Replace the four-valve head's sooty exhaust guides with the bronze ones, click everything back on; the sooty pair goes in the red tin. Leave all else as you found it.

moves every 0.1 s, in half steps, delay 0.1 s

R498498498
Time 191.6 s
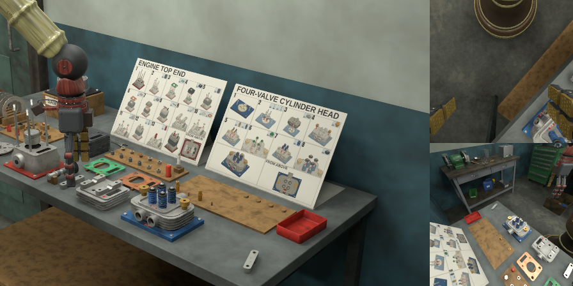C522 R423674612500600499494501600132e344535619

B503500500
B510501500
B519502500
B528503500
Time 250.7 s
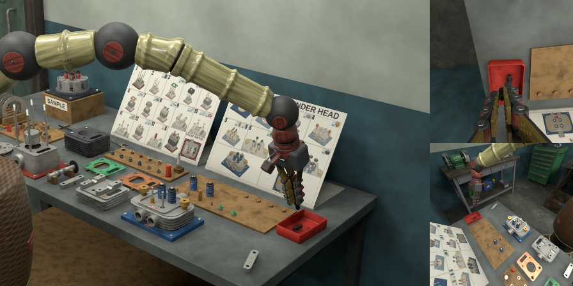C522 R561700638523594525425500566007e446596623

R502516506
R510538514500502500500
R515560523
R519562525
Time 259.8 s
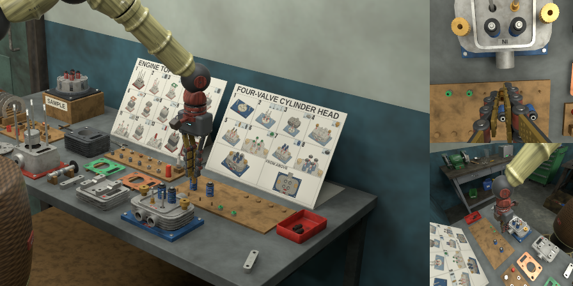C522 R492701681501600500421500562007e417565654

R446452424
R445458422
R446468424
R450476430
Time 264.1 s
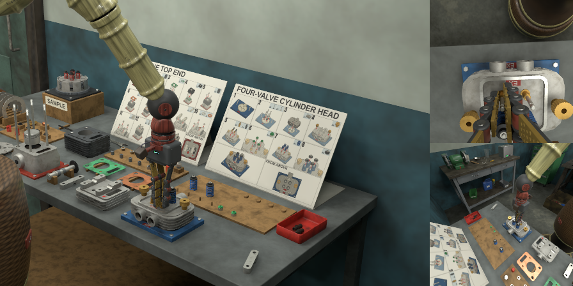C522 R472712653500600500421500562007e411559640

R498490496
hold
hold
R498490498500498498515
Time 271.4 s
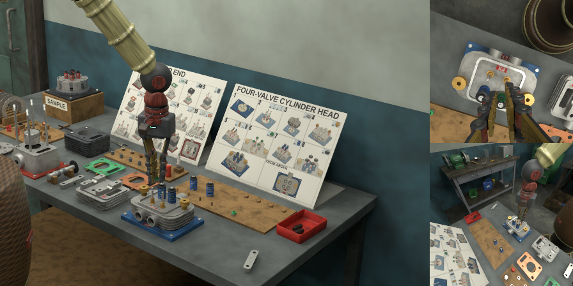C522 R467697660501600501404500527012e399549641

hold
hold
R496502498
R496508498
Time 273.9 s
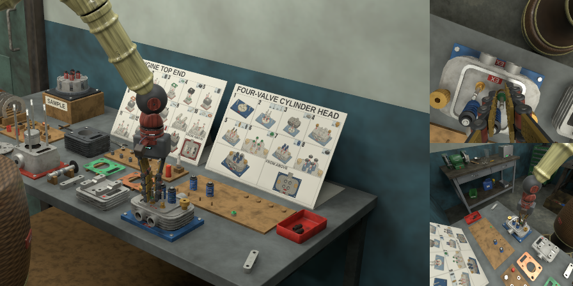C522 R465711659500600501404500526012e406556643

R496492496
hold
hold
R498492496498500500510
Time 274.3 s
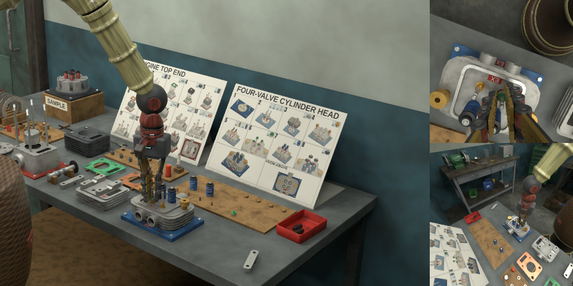C522 R465711659500600501404500526012e405555642

hold
hold
hold
hold
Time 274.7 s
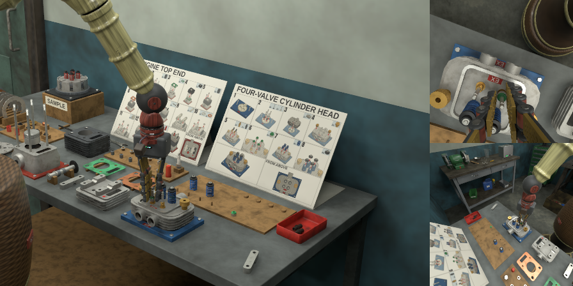C522 R465710659500600500404500526019e405555643

hold
R498490500
R498476500
R498456498
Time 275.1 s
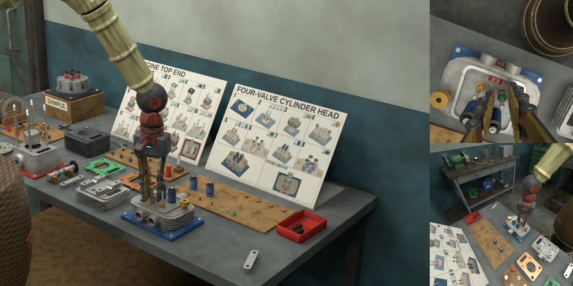C522 R465710659500600500404500526022e405555643

R496436498
R516434501
R552448506
R586474511
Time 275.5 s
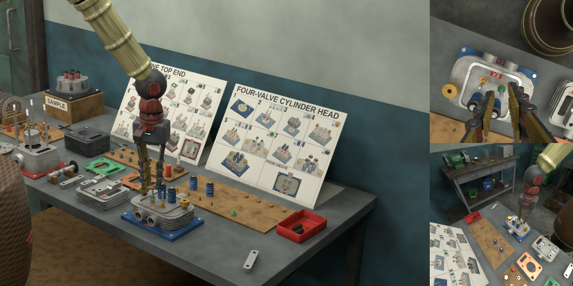C522 R465699659501600500404501526022e399549641

R602498515
R604512515
R600520513
R598524513502500498500
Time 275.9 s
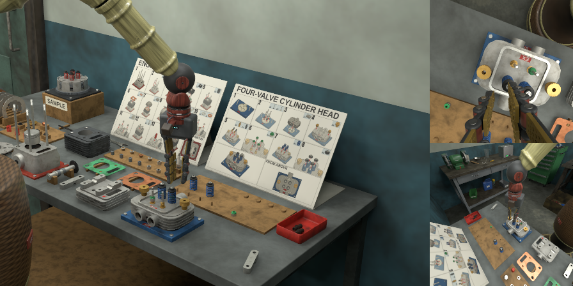C522 R485698662499600499404499526022e410556643

R596530513
R596536513
R594544513
R586548511
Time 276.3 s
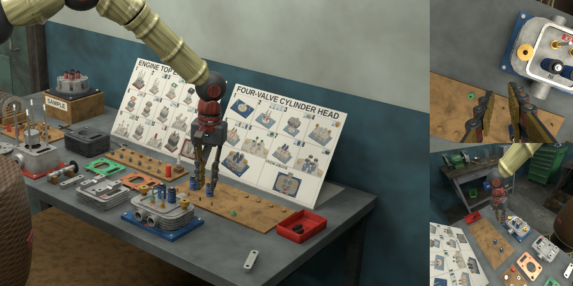C522 R505704665499600500404499527022e424569646

R572552508
R552550506
R530544503
R512528500
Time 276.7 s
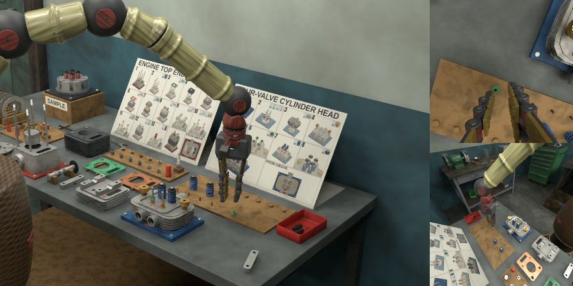C522 R520715667499600500404499527022e436584648

R502512498
hold
hold
R500514498
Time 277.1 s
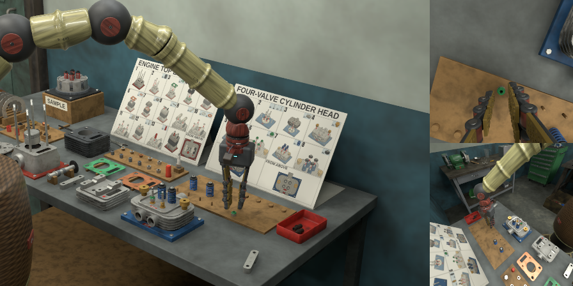C522 R522719668500600500404500527022e438588648

R500530496
R498532496
R500518496
R498504498
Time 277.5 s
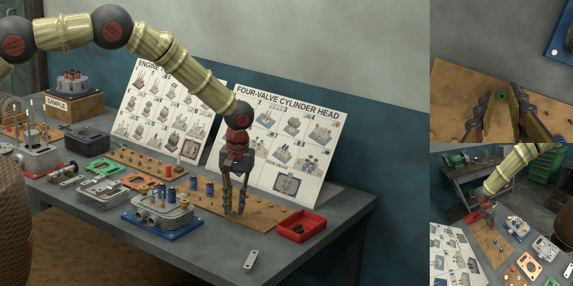C522 R522725667500600500404500527022e439591648

hold
hold
hold
hold
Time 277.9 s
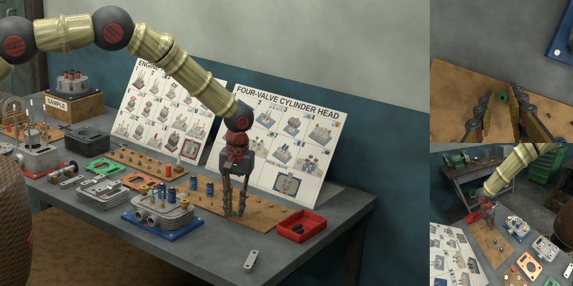C522 R522726667500600500404500527022e439592648

R498498498500500500478
hold
hold
hold
hold
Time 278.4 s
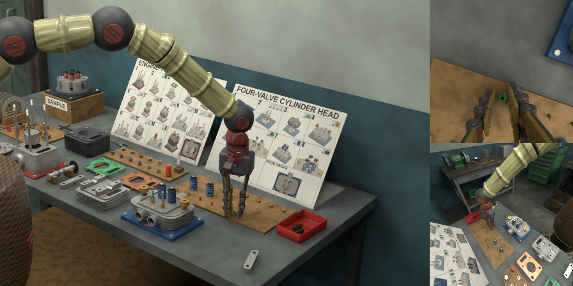C522 R522726667500600500404500527021e440592648

hold
hold
hold
hold
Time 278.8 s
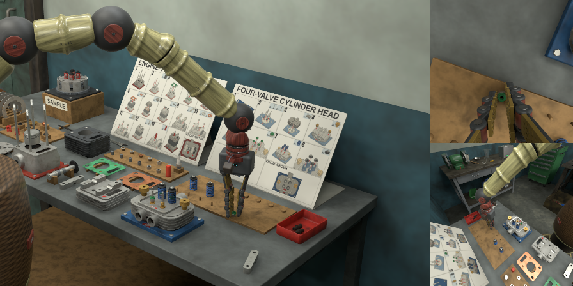C522 R522726667500600500404500527012e440592648

hold
R498488498
R498474498
R494456498
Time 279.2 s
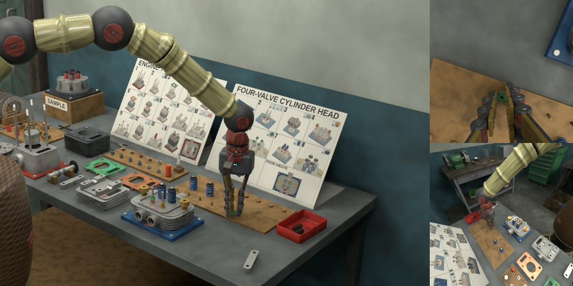C522 R522725667500600500404500527012e439592648

R484444495
R468432491
R445428482
R427430478
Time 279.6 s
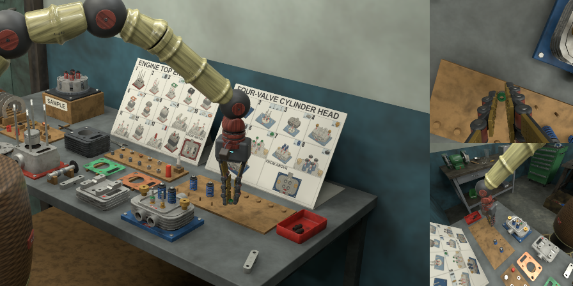C522 R518714666501600500404501527012e435583647

R413440473
R407450473
R405458471
R403464471
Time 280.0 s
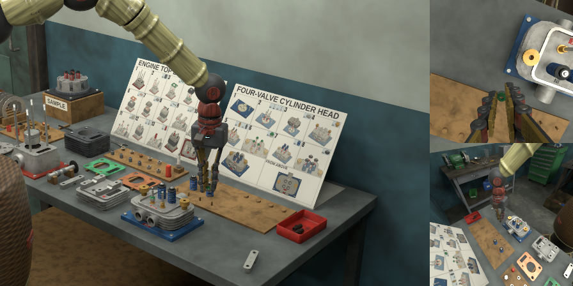C522 R503704662501600500404501526012e423567644

R401470469
R403476471
R411484473
R427492478
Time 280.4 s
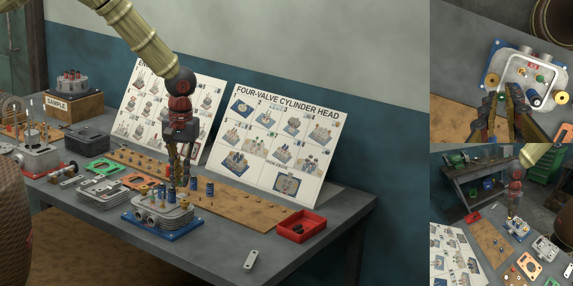C522 R482697656501600501404501526012e409555640

R445502482
R466504489
R484502493
hold
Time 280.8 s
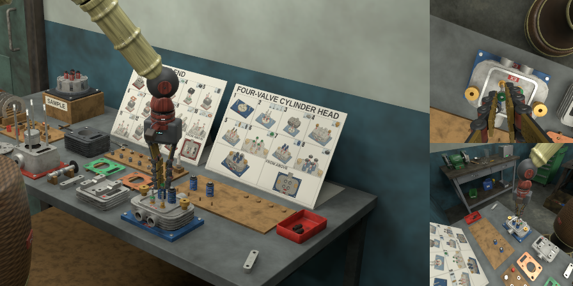C522 R472698653500600500404500526012e402551638

hold
hold
R498502498
R498508498
R498512498
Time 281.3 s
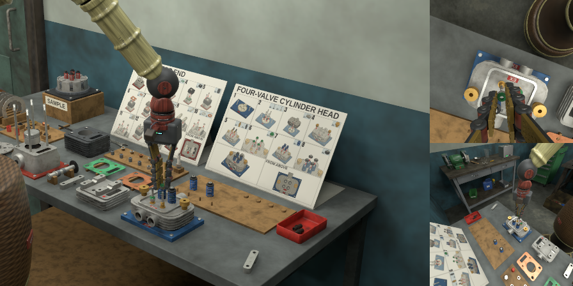C522 R472698653500600500404500526012e402551638

R498512498
R498512498
R498512498
R498512498
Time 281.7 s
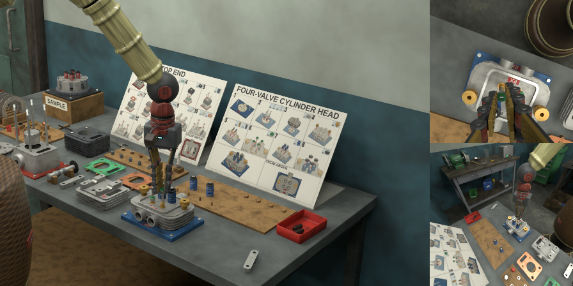C522 R472701653500600500404500526012e404552639

R498516498
R498520498
R498526498
R498524498
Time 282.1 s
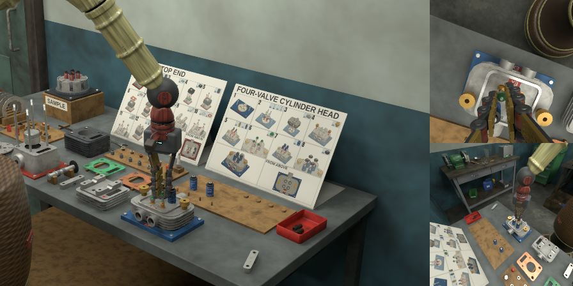C522 R472705653500600500404500526012e406554639

R498522498500500498500
R498518498
R498522498
R498526498
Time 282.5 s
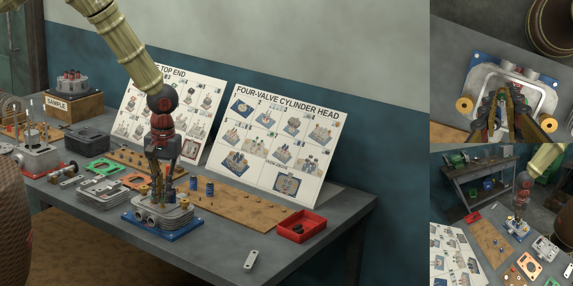C522 R472709653501600500404500526012e408556640

R498524498
R498516498
R498518498
hold
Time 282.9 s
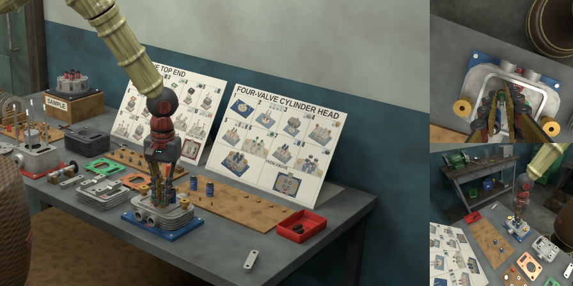C522 R472711653500600500404500526012e410558640

hold
R498508498
R498500498
R498496498
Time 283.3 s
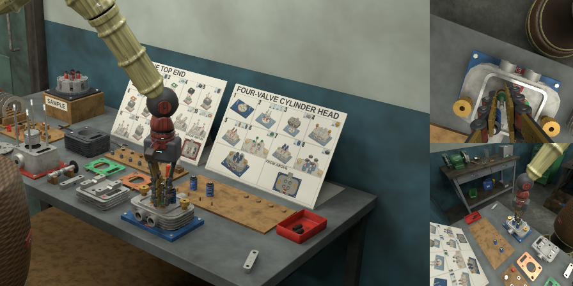C522 R472711653500600500404500526012e410558640

R498494498
hold
hold
R498492498500500500518
hold
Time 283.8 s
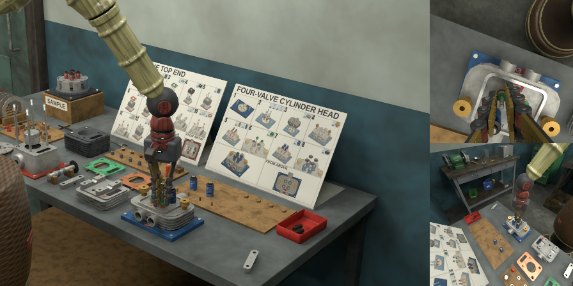C522 R472711653500600500404500526012e409558640

hold
hold
hold
hold
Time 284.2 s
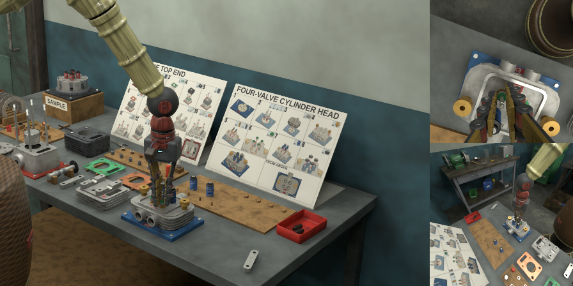C522 R472710653500600500404500526016e409557640

R498500498
hold
R498490498
R496476498
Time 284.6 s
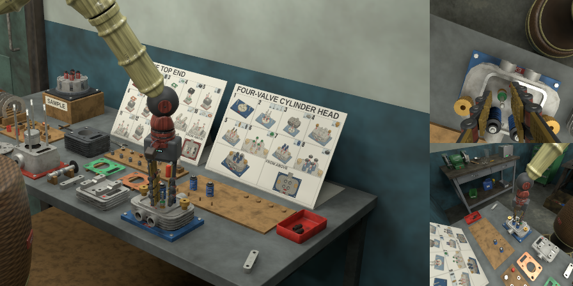C522 R472710653500600500404500526030e409557640

R496454498
R496436498
R512434514500504500500
R533452545500512500500
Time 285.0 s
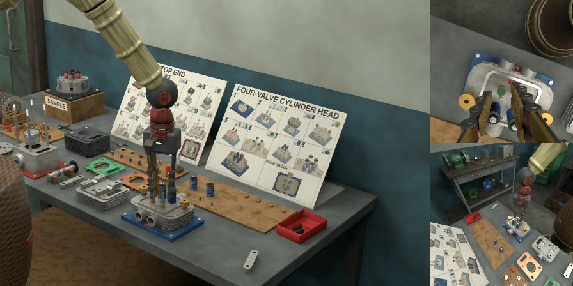C522 R472703653500600500404500526030e405553639

R554478574500516500500
R563500586500518500500
R565516588500518500500
R563522586502520500500
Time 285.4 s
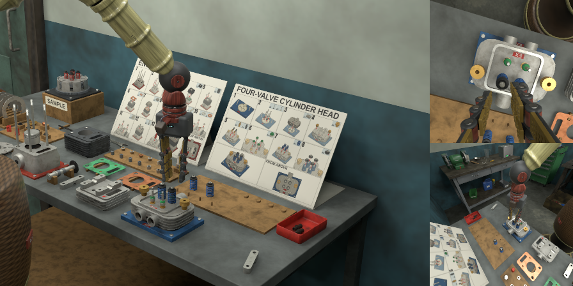C522 R481697666500600499407500536030e408555645

R559524584502520500500
R559526582502518498500
R557530578502518498500
R552532572502518498500
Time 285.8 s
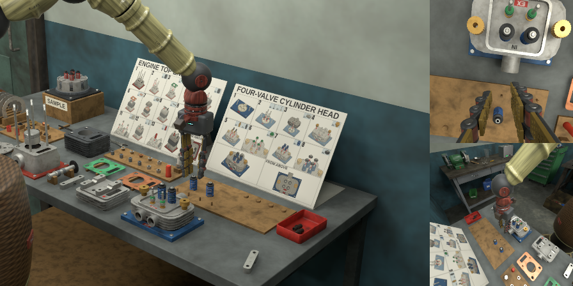C522 R494703683500600499412500548030e418566655

R542530557502518498500
R529526541502518498500
R517518523502516498500
hold
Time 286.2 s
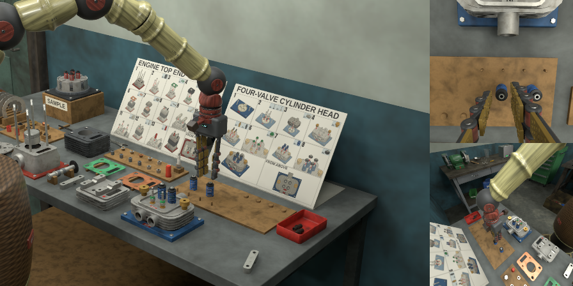C522 R504710696499600499419500559030e426577662

R500498500
hold
hold
R500520498
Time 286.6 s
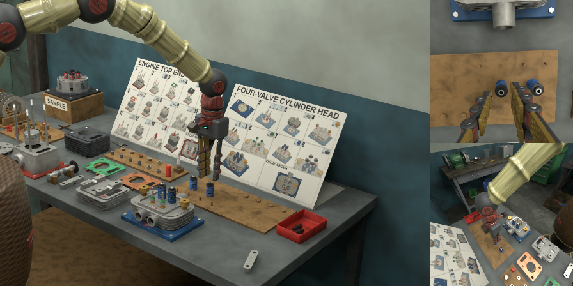C522 R504711697500600500421500562030e426578663

R500540498
R500548498
R500532498
R496520498
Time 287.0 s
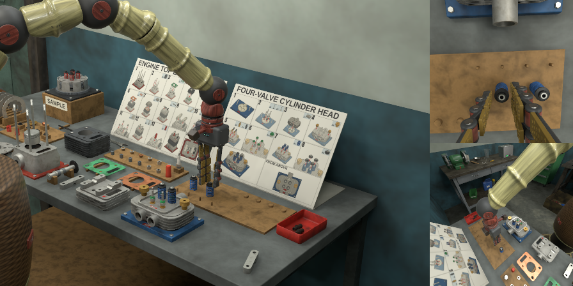C522 R505718697500600500421500561030e429582664

R496510498
hold
hold
hold
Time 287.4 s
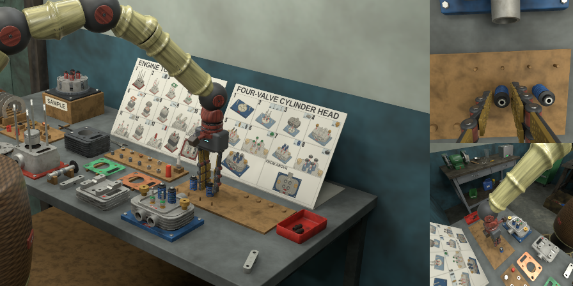C522 R505721697500600500421500561030e429584664

R498498498500500500470
hold
R498496498
hold
hold
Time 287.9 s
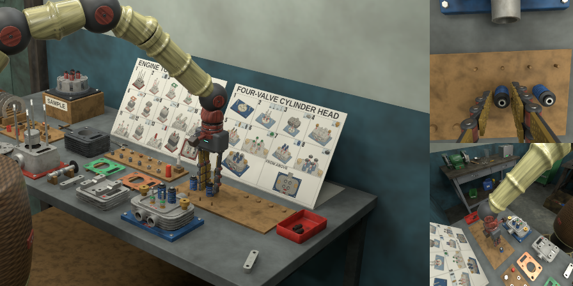C522 R505722697500600500421500561030e429585664

hold
hold
hold
hold
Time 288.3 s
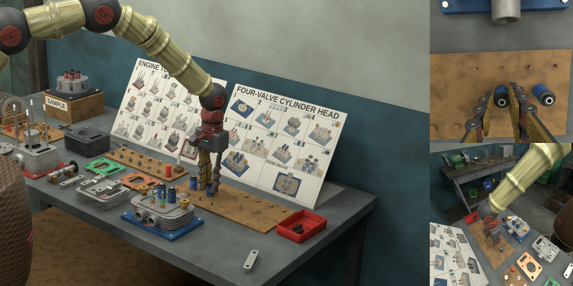C522 R505721697500600500421500561022e429584664

hold
R498494498
R498484498
R496470496
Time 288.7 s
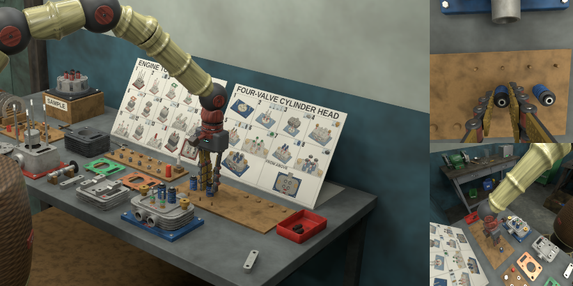C522 R505721697500600500421500561021e429584664

R490454488
R481442475
R465434455
R452430436
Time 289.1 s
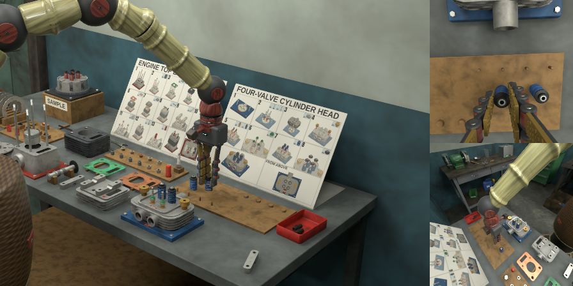C522 R503714695500600500421500561021e426578662

R444434424
R441440420
R441448420
R439454418
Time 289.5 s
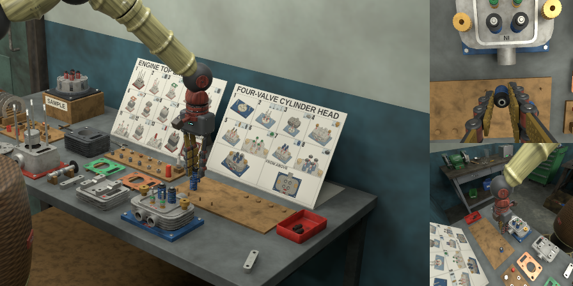C522 R493702681501600501421500561021e416564653

R437460416
R437464414
R441472418
R446482426
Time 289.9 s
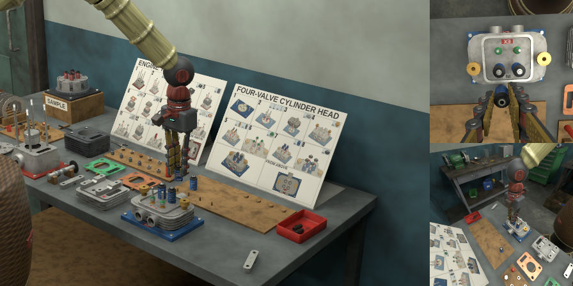C522 R481694665501600501421500561021e405552643

R460500445
R473514463
R487512482
hold
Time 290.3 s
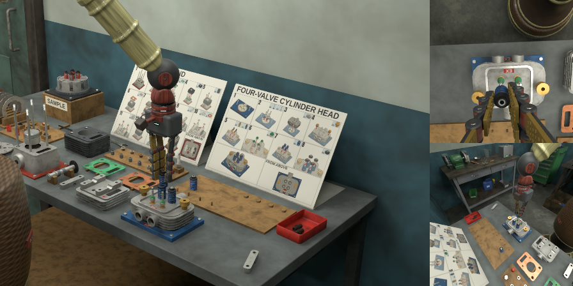C522 R472693654500600500421500561021e400549638

R498496498
hold
hold
hold
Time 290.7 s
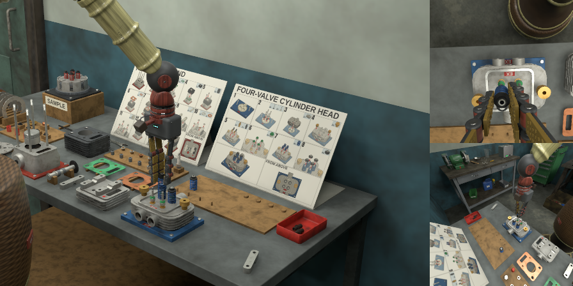C522 R472694653500600500421500561021e400549638

R498506498
R498518498
R498530498
R500536498
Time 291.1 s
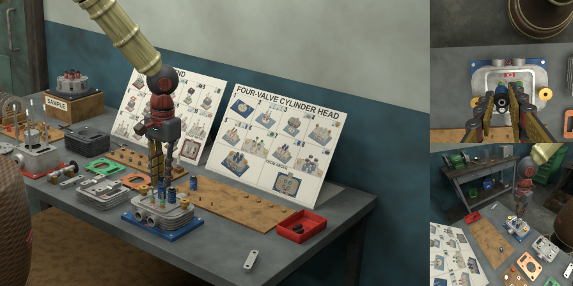C522 R472697653500600500421500561021e401550638

R498536498
R498532498
R498524498
R498518498
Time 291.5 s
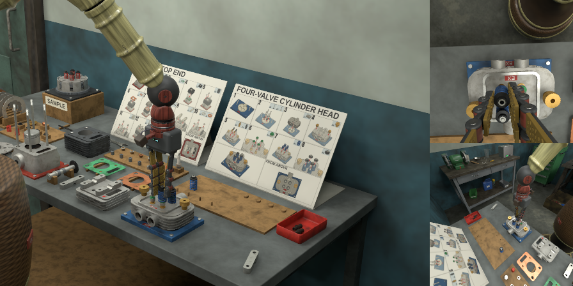C522 R472704653500600500421500561021e405554639

R498514498
R498510498
R498508498
R498506498
